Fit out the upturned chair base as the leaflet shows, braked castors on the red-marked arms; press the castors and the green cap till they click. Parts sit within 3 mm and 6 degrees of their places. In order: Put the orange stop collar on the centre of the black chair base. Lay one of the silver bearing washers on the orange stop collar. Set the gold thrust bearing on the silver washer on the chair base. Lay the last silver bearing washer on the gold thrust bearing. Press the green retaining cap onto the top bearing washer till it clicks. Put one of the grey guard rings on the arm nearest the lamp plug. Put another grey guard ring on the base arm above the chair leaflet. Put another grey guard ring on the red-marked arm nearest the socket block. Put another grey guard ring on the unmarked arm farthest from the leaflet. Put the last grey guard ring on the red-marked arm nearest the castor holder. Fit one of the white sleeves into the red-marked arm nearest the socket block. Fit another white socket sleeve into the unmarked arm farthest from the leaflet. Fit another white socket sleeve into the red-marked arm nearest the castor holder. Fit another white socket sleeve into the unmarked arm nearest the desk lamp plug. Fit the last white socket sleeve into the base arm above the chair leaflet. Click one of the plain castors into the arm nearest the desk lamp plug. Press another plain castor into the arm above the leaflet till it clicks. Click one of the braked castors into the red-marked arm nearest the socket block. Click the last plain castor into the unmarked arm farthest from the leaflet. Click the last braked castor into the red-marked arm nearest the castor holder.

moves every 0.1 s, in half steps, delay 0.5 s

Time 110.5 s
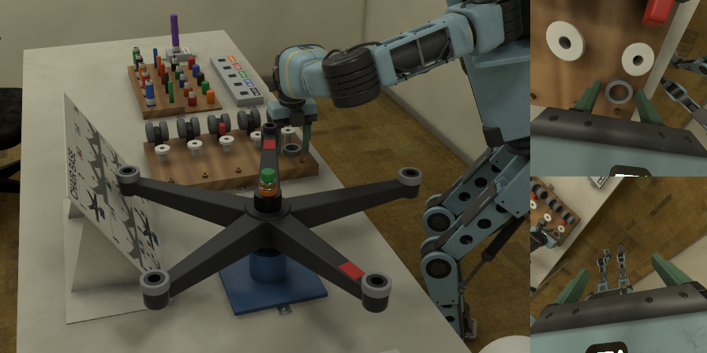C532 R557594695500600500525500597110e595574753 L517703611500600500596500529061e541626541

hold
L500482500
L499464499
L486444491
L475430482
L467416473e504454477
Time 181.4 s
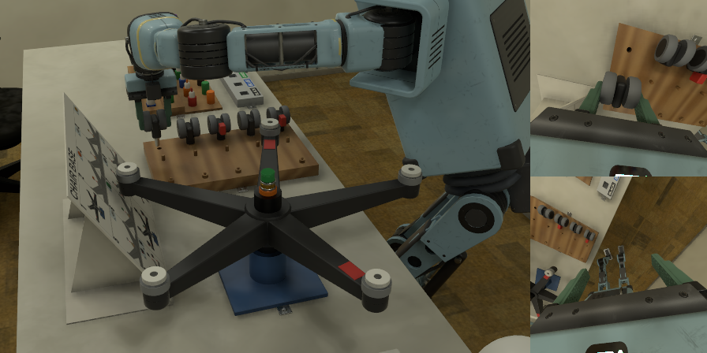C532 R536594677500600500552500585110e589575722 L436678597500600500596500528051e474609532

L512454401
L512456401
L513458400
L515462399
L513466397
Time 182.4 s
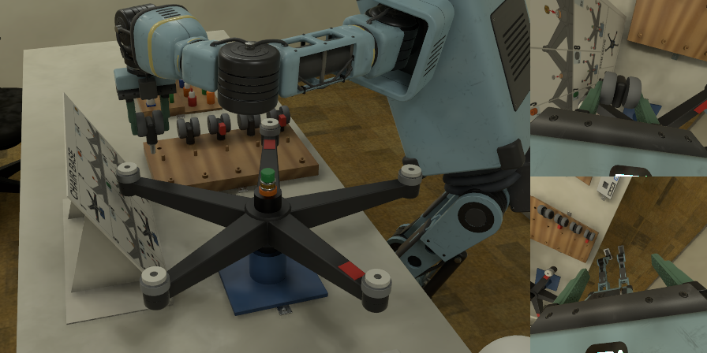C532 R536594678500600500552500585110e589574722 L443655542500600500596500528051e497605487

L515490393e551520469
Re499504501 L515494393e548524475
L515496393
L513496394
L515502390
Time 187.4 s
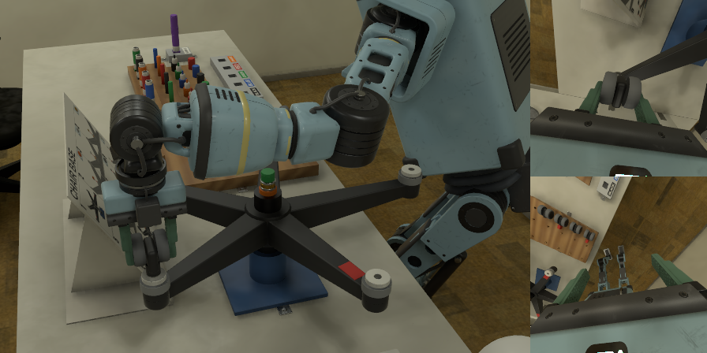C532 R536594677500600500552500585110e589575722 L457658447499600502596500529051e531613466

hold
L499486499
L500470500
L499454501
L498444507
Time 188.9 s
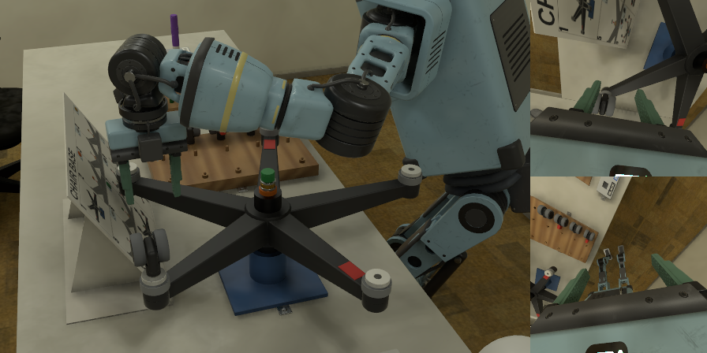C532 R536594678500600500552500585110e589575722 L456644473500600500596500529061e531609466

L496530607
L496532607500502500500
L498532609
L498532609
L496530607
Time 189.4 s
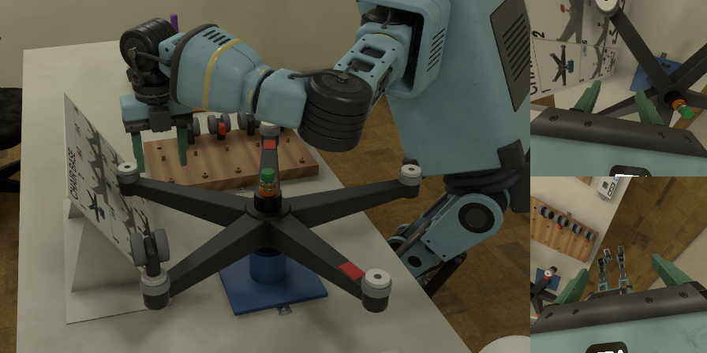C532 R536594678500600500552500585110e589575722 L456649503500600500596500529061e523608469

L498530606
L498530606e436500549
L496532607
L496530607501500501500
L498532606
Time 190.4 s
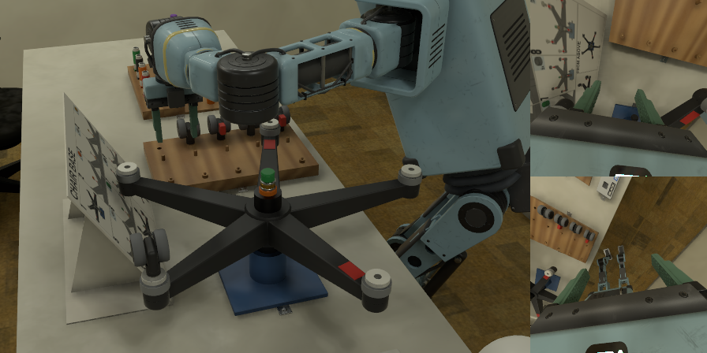C532 R536594678500600500552500585110e589575722 L454666562500600500596500529061e490609495

L496530607
L496530607
L498530606
L498528600
L500526591
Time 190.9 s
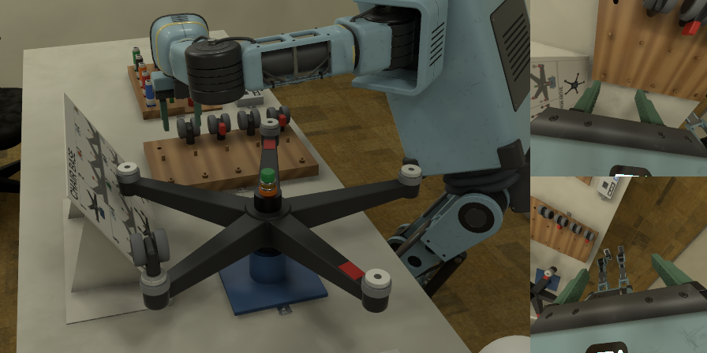C532 R536594678500600500552500585110e589575722 L453675592500600500596500529061e477612520

L499518566e501506565
L499512540
L498506518
L500502508
hold
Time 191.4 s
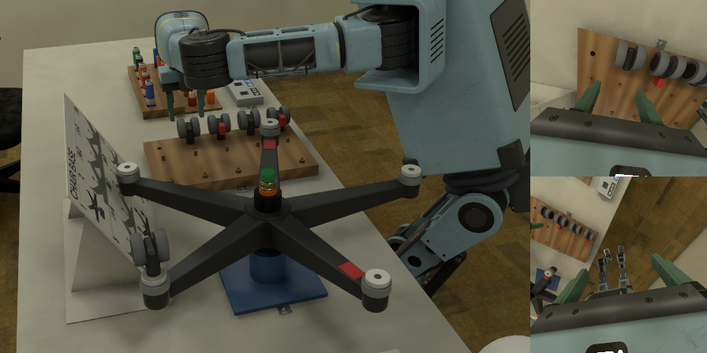C532 R536594678500600500552500585110e589575722 L453683620500600500596500529061e474618547

hold
hold
hold
hold
L499518501
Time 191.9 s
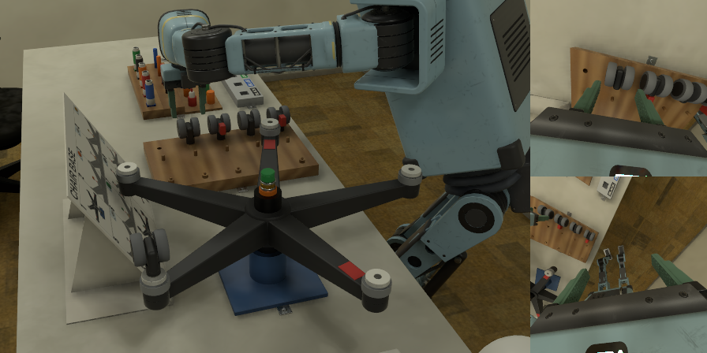C532 R536594678500600500552500585110e589575722 L452684626500600500596500529061e474618553

L497536503
L499552501
L500552500
L501544499
L500526500
L500514500
hold
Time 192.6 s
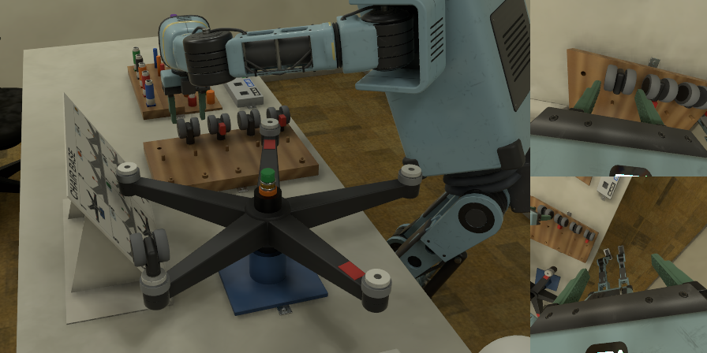C532 R536594678500600500552500585110e589575722 L452691626500600500596500528061e475622554

hold
L500498500500500500477
hold
L500500500
hold
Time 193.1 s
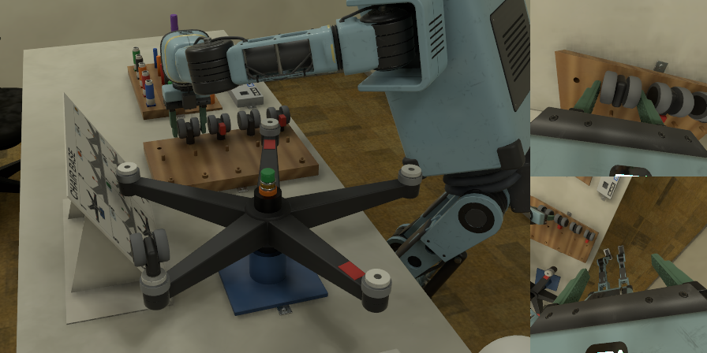C532 R536594678500600500552500585110e589575722 L452698626500600500596500529061e475625555

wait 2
L500490500
L500478500
L500462500
L497450494e495470489
L491450467e493468466
L487456436e494472438
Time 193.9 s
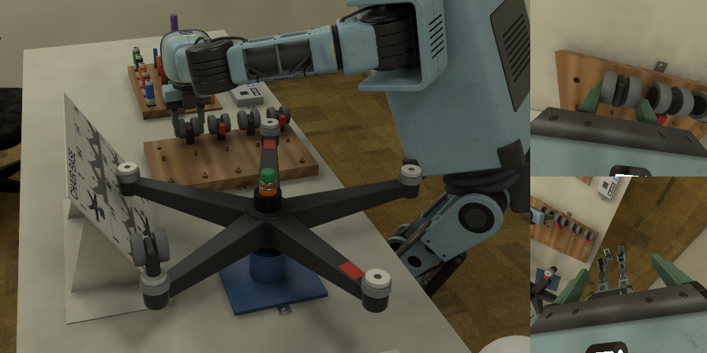C532 R536594678500600500552500585110e589575722 L452698626500600500596500529051e475625555

L483458415e497476418
L480452409e501474414
L480454406e507476414
L480452406e513476414
L480452406e518476417
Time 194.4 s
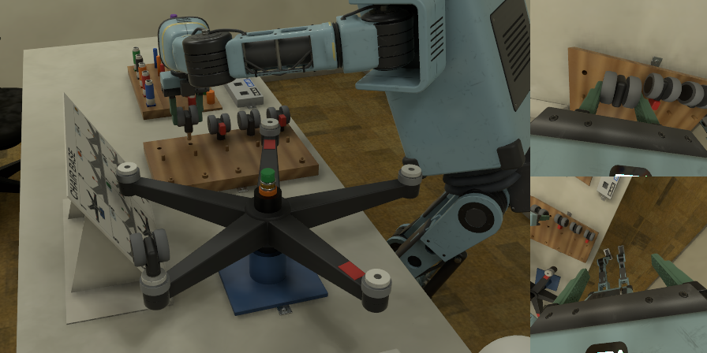C532 R536594678500600500552500585110e589575722 L451687621500600500596500529051e474618546

L480452406e522478421
L479452405e525480427
L481456403e528484430
L481456403e530486433
L479458405e530488442
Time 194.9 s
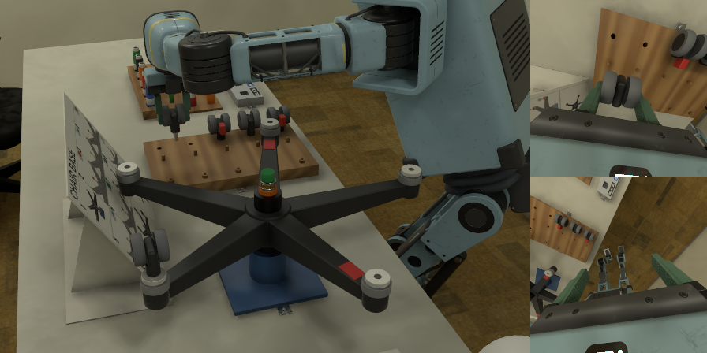C532 R536594678500600500552500585110e589575722 L446674596500600500596500528051e476612523

L479458405e533488444
L479460402
L479464402
L479464402
L480468406
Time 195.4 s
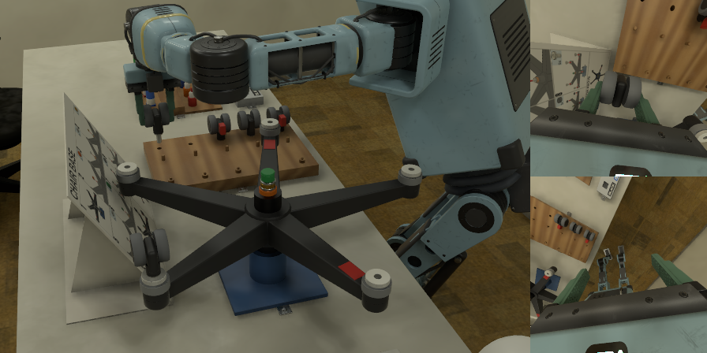C532 R536594678500600500552500585110e589575722 L440662569500600500596500529051e484607504

L483474415
L486482439
L493490463
L495494483
L496496493
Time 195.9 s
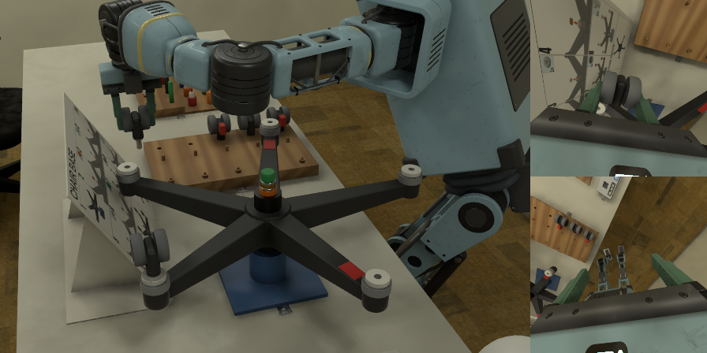C532 R536594678500600500552500585110e589575722 L435651542500600500596500529051e493606491

hold
hold
hold
hold
hold
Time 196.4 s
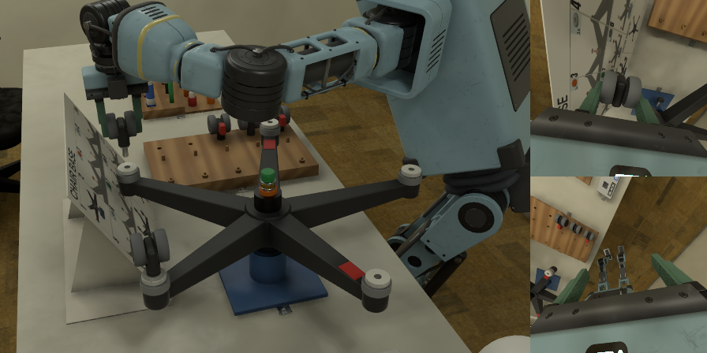C532 R536594678500600500552500585110e589575722 L432648530500600500596500529051e496606488

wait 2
L505508490503500500500
L509514480504500502500
L509514483
L503514492
L500516497
L500518500
L500512500
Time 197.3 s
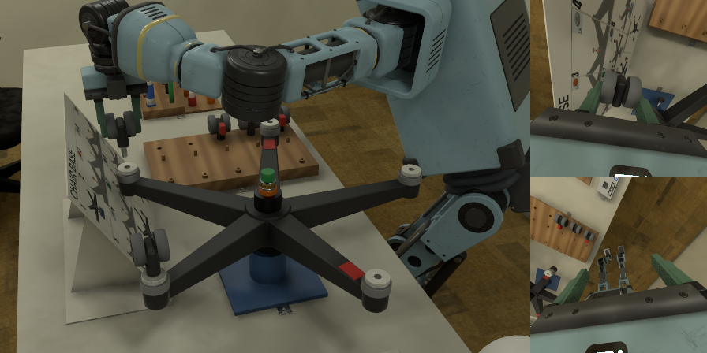C532 R536594678500600500552500585110e589575722 L433649528500600501596500529051e498606486

hold
hold
hold
L500518500
L500536500
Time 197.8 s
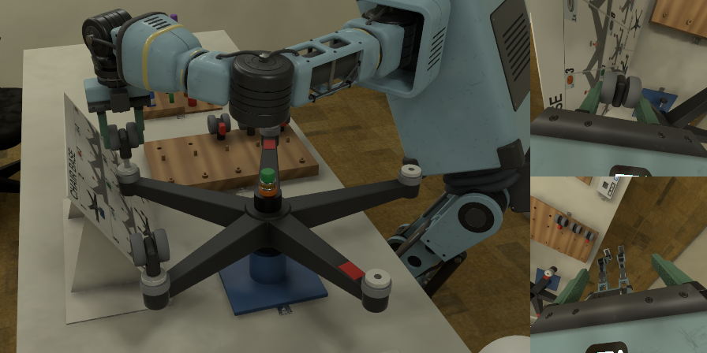C532 R536594678500600500552500585110e589575722 L434653527499600502596500529051e499607485

L501536499
L503528500
L503530500
hold
hold
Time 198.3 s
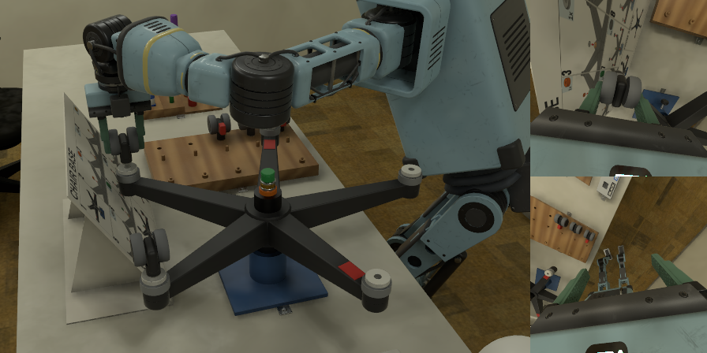C532 R536594678500600500552500585110e589575722 L433657527499600502596500529051e499608485

hold
L503514500
L501500501
L501498501
hold
hold
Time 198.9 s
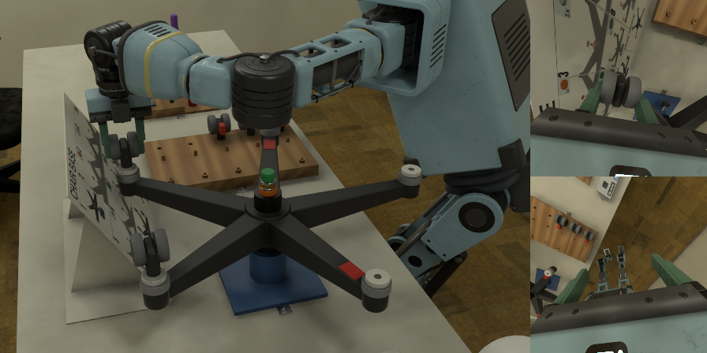C532 R537594678500600500552500585110e589575722 L433657527499600502596501529051e499608485

hold
L501498501499500499510
hold
hold
hold
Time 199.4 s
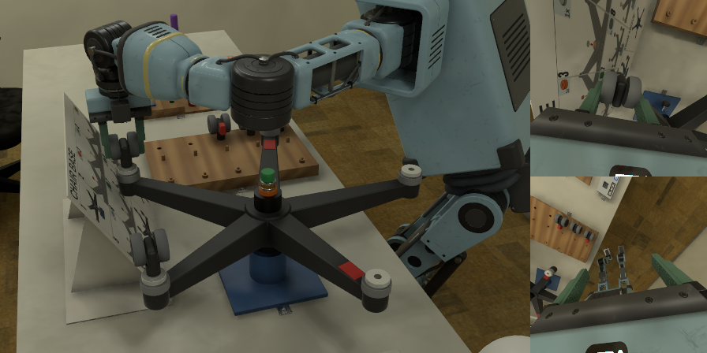C532 R536594677500600500552500585110e589575722 L433657527499600502596501529051e499608485

hold
hold
L500486500
L500470500
L500454500
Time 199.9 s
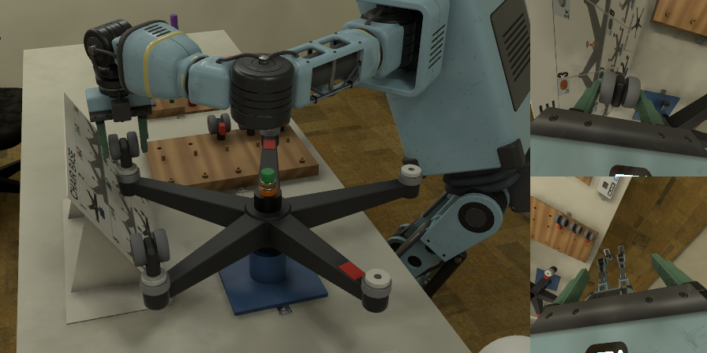C532 R536594678500600500552500585110e589575722 L434657527499600502596500529061e499608485

L500444506
L496454537e478486521
L493472572499500499500e465484538
L500492596e459488547
L511508605497500500500e463492545
L521520604
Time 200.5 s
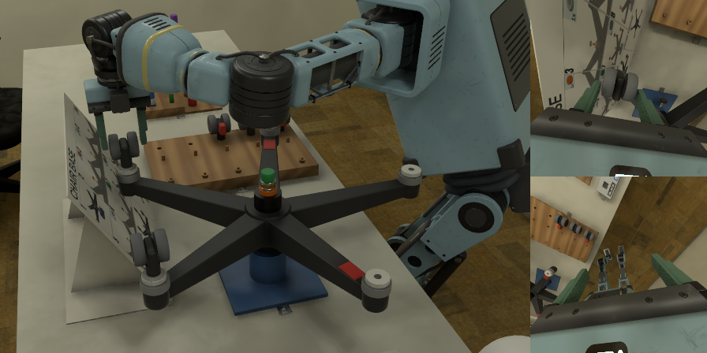C532 R536594678500600500552500585110e589575722 L434649527499600502596500529061e498606486

L529526601
L535534599
L538540596
L541544593
L544546591
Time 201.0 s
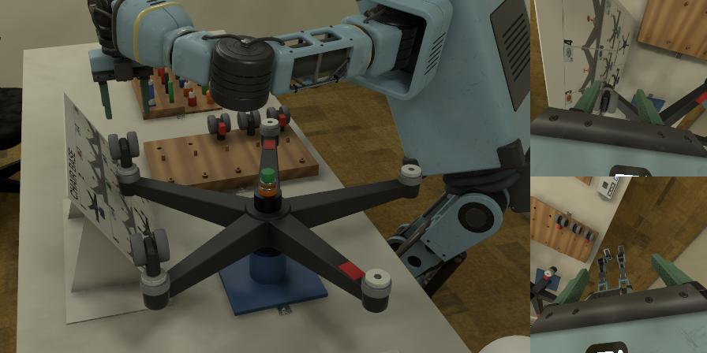C532 R536594678500600500552500585110e589575722 L434646549500600500596500528061e488604497

L545546589e476508553
L542546589
L542544589
L544548591
L544546591
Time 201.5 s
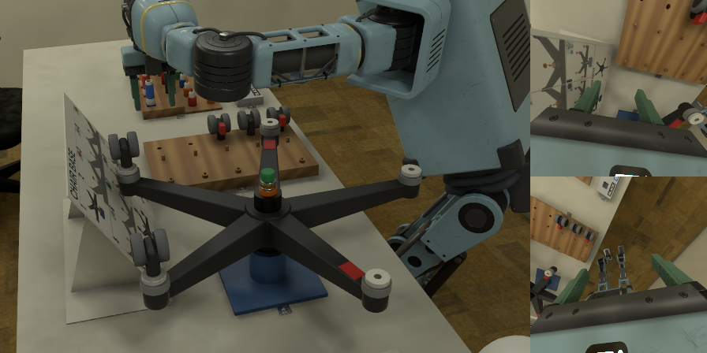C532 R536594678500600500552500585110e589575722 L444656576500600500596500529061e481607510

L542546589e485516577
L542546589500500500500e489516582
L542544589e493522586
L541544585e499524581
L536538576
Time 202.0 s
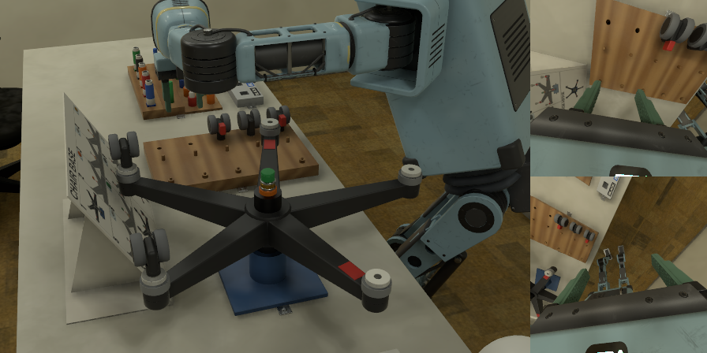C532 R536594678500600500552500585110e589575722 L456669601500600500596500529061e475612528

L527528555
L517518533
L508508517
L504504507
hold
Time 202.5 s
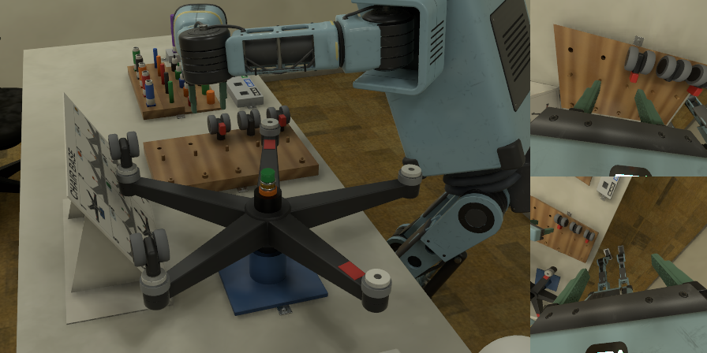C532 R536594678500600500552500585110e589575722 L468681625500600500596500529061e474617550

L501500501
hold
L500500500
hold
hold
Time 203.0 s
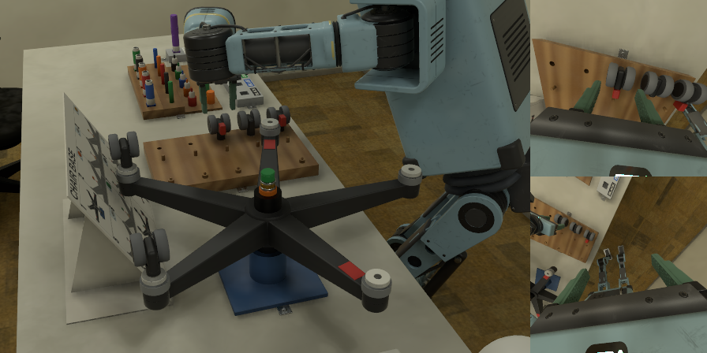C532 R536594678500600500552500585110e589575722 L471684631500600500596500529061e474619555

L500518500
L500536500
L500550500
L500554500
L500544500
L500528500
L500512500e500500503
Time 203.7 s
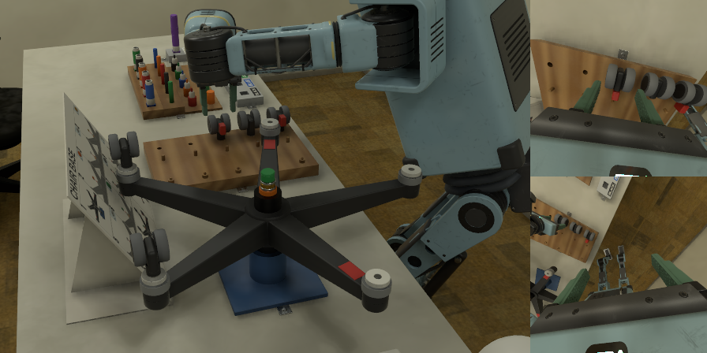C532 R536594678500600500552500585110e589575722 L471688631500600500596500529061e475621556

Le499494501
hold
L500500500500500500477
hold
hold
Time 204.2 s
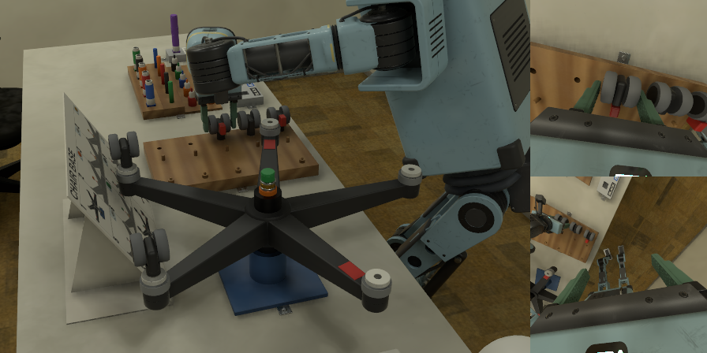C532 R536594678500600500552500585110e589575722 L471698632500600500596500529061e476626557

hold
hold
hold
L500490500
L500478500
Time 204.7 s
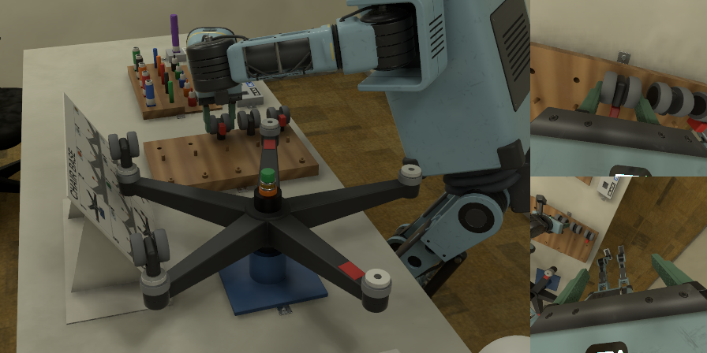C532 R536594678500600500552500585110e589575722 L471698632500600500596500528051e476625557

L500462500
L499450496
L495448472
L492452442499502499500
L491450423500504497500
L490446416500504500500e499468414
L491448420500504500500e503466421
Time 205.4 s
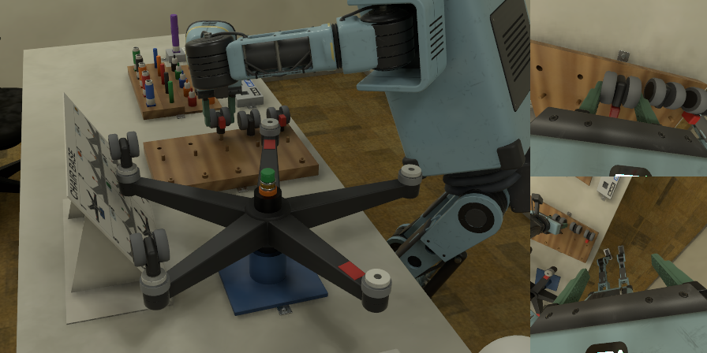C532 R536594678500600500552500585110e589575722 L471690631500600500596500529051e475622556

L492454430e507472431
L493466449499502499500
L494478467
L498490483
hold
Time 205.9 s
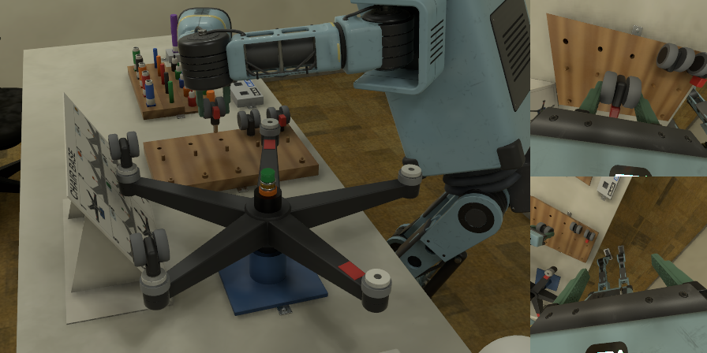C532 R536594677500600500552500585110e589575722 L469676612500600501597500526051e474614535

hold
hold
B499499501
B498495504
B496490507
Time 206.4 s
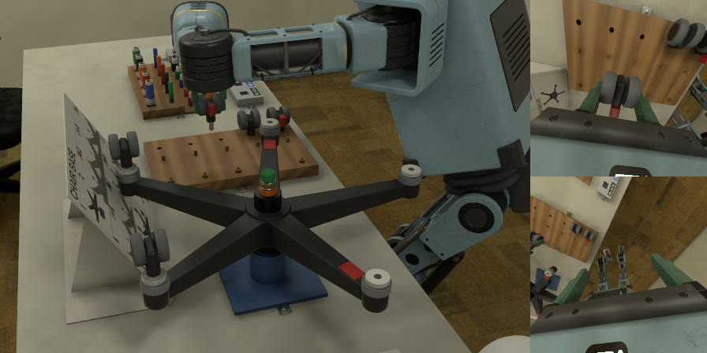C532 R536594678500600500552500585110e589575722 L468671603500600500597500525051e475611527

B493484511
B491480515
B489476518
B488472521
B487468523
B486466525
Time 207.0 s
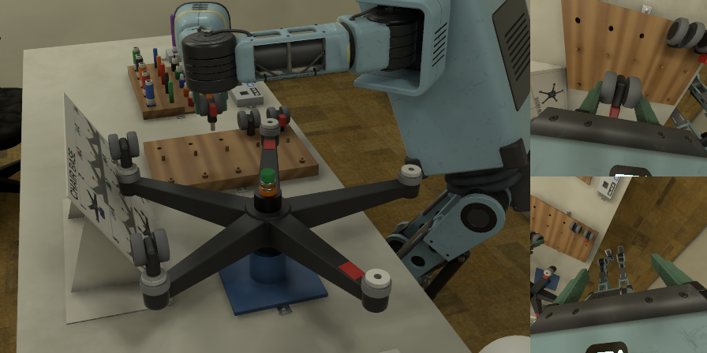C532 R537594678500600500551500586110e590575724 L470671603501600500596499526051e480611527

B485465526
B484464527
B484463528
B485464527
B486465526
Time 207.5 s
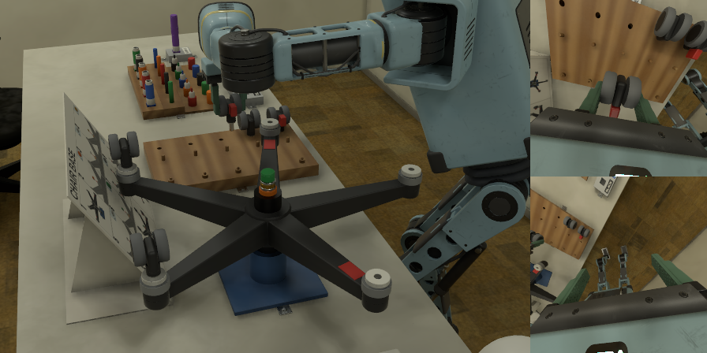C532 R544594683500600500544500590110e593575733 L483671603500600500594500534051e500611528

B486468524
B487471522
B489474519
B491478516
B492482513
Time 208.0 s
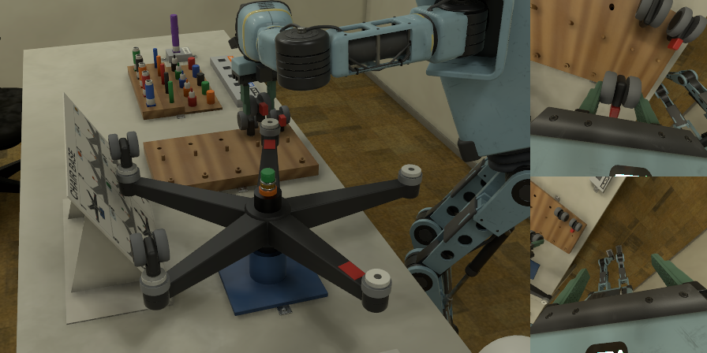C532 R553594690500600500534500594110e596575744 L500671604500600500590500543051e524611530

B494487510
B497493506
hold
hold
hold
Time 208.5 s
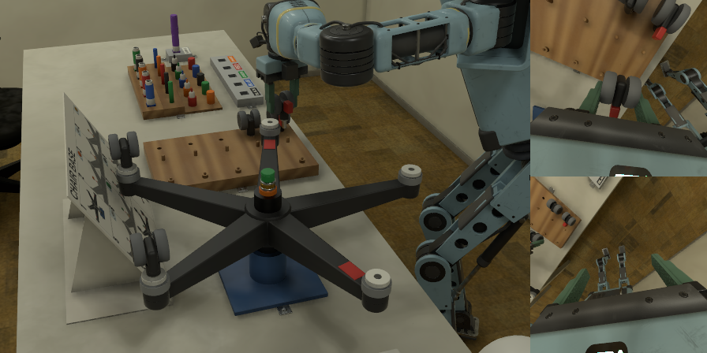C532 R558594695499600500527500596110e597575752 L512671606500600500587500550051e540611534

hold
hold
hold
hold
L502490482
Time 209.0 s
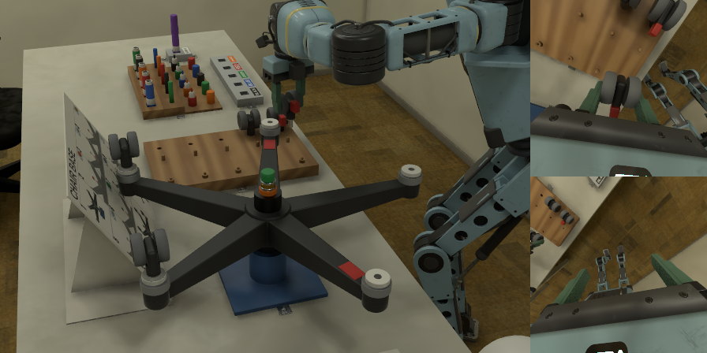C532 R559594696500600500526500597110e597575753 L514671605500600500586500551051e543611534

L507480461500502500500
L511466435500504500500
L513460417500504500500
L514454407500504500500
L516454403499506499500
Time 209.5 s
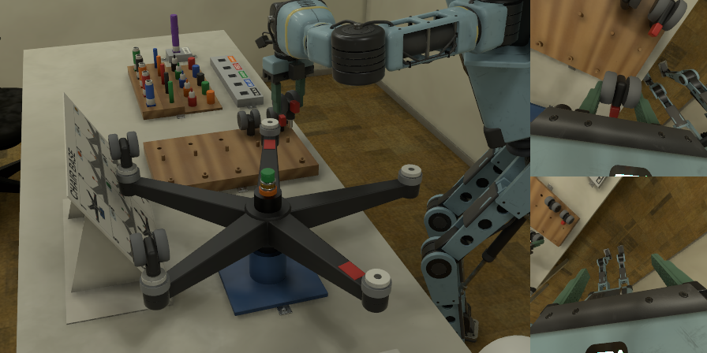C532 R559594696500600500526500597110e597575753 L514671605500600500586500551051e543611533

L516458400
L515462399500504500500
L516466397500506500500
L516470394
L516474394499504499500
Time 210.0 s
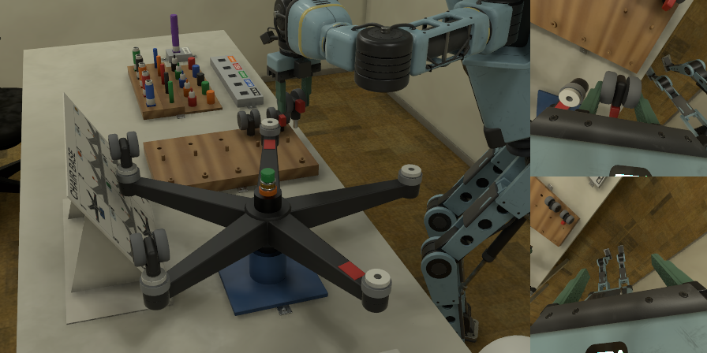C532 R559594696500600500526500597110e597575753 L517661585500600500588500548051e557608516

L516478394497506500500
L516482394499506501500
L515486393500504500500
L516490392500504500500
L516494392499504499500e557506482
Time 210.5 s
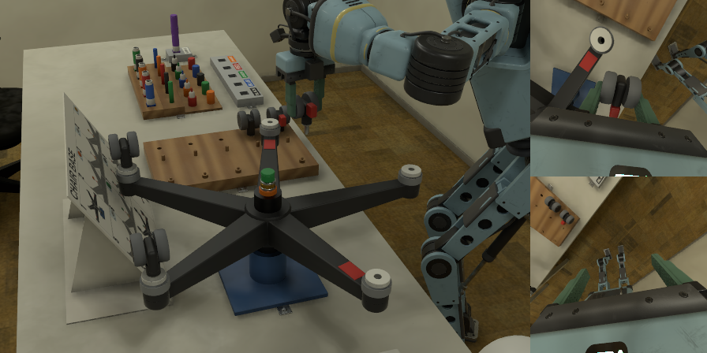C532 R559594696500600500526500597110e597575753 L522651556500600501590500544051e577607501

L518496393499504499500e551510485
L516498394500506500500e548508490
L516498392499506501500e544506492
L516500392499504501500e534504495
L516500392500504500500e527504497
